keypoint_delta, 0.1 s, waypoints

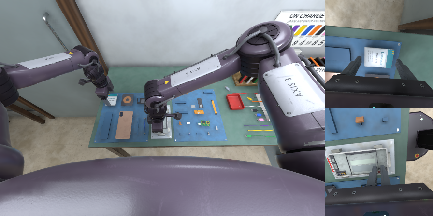R -19 619 240, 1 100 0, -1 0 -100, 8. L -307 625 429, 0 100 0, -1 0 100, 89. Base. Head 0 60. Camera 662, 0 87 49, 100 0 0

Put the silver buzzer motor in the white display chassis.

R495505495500500491501500508 L501500499499499502499500502 B500500500 E500498
